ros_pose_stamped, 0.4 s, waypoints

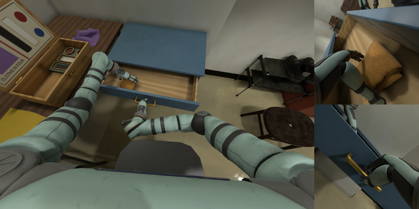R 413 105 704, 46 -7 -88, 87 -13 47, 2, tips 14 38 103, 19 52 105, 3 52 105. L 587 237 697, 17 -2 -98, 15 99 0, 81, tips 12 19 99, 18 -101 97, 3 -99 99. Base. Head 4 55. Camera 163 7 1286, 40 4 -91, 6 -100 -1
right_pose: {position: {x: 0.4127, y: 0.1048, z: 0.7044}, orientation: {x: 0.736, y: 0.632, z: 0.157, w: 0.184}}
right_gripper: {position: 0.0019}
right_thumb: {thumb_x: 0.0138, thumb_y: 0.0376, thumb_z: 0.1032}
right_index: {index_x: 0.0189, index_y: 0.0517, index_z: 0.1055}
right_middle: {middle_x: 0.0032, middle_y: 0.0524, middle_z: 0.1053}
left_pose: {position: {x: 0.5866, y: 0.2370, z: 0.6969}, orientation: {x: 0.074, y: 0.993, z: -0.006, w: 0.088}}
left_gripper: {position: 0.0806}
left_thumb: {thumb_x: 0.0117, thumb_y: 0.0194, thumb_z: 0.0988}
left_index: {index_x: 0.0182, index_y: -0.1006, index_z: 0.0971}
left_middle: {middle_x: 0.0031, middle_y: -0.0991, middle_z: 0.0992}
base: {forward: 0.0000, left: 0.0000, turn_left: 0.000}
head: {pan: 0.066, tilt: 0.959}

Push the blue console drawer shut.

right_pose: {position: {x: 0.4082, y: 0.1060, z: 0.7079}, orientation: {x: 0.736, y: 0.632, z: 0.159, w: 0.184}}
right_gripper: {position: 0.0000}
right_thumb: {thumb_x: 0.0158, thumb_y: 0.0552, thumb_z: 0.0947}
right_index: {index_x: 0.0169, index_y: 0.0327, index_z: 0.0976}
right_middle: {middle_x: 0.0038, middle_y: 0.0406, middle_z: 0.0995}
left_pose: {position: {x: 0.5866, y: 0.2364, z: 0.7074}, orientation: {x: 0.074, y: 0.993, z: -0.006, w: 0.089}}
left_thumb: {thumb_x: 0.0117, thumb_y: 0.0267, thumb_z: 0.0935}
left_index: {index_x: 0.0181, index_y: -0.1052, index_z: 0.0942}
left_middle: {middle_x: 0.0035, middle_y: -0.1055, middle_z: 0.0953}
base: {forward: 0.0002, left: 0.0000, turn_left: 0.000}
